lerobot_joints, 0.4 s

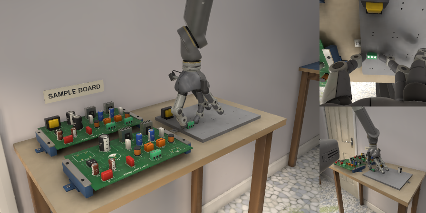R joints 4 50 -30 112 38 36 53, 490 -239 29, 0 0 -100, -64 -77 0, 35, tips 0 -31 175, 30 121 160, 0 27 178, -30 121 160. Torso joints 850. Base. Camera 395 658 404, 21 -92 -34, -98 -21 -2
{"j1.pos": 4.0, "j2.pos": 49.6, "j3.pos": -29.8, "j4.pos": 112.1, "j5.pos": 38.0, "j6.pos": 36.2, "j7.pos": 53.3, "grip.pos": 23, "thumb_x.pos": 0.0, "thumb_y.pos": -30.8, "thumb_z.pos": 175.5, "index_x.pos": 30.3, "index_y.pos": 121.4, "index_z.pos": 160.0, "middle_x.pos": 0.0, "middle_y.pos": 27.4, "middle_z.pos": 178.1, "ring_x.pos": -30.3, "ring_y.pos": 121.2, "ring_z.pos": 160.2, "t1.pos": 849.9, "forward.pos": 0.0, "left.pos": 0.0, "turn_left.pos": 0.0}

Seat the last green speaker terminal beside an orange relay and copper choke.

{"j1.pos": 4.1, "j2.pos": 49.7, "j3.pos": -29.6, "j4.pos": 112.2, "j5.pos": 38.4, "j6.pos": 35.8, "j7.pos": 53.2, "grip.pos": 14, "thumb_x.pos": 0.0, "thumb_y.pos": -24.1, "thumb_z.pos": 175.5, "index_x.pos": 30.3, "index_y.pos": 125.2, "index_z.pos": 156.4, "middle_x.pos": 0.0, "middle_y.pos": 18.9, "middle_z.pos": 178.1, "ring_x.pos": -30.3, "ring_y.pos": 124.2, "ring_z.pos": 157.2, "t1.pos": 850.0, "forward.pos": 0.2, "left.pos": 0.0, "turn_left.pos": 0.0}
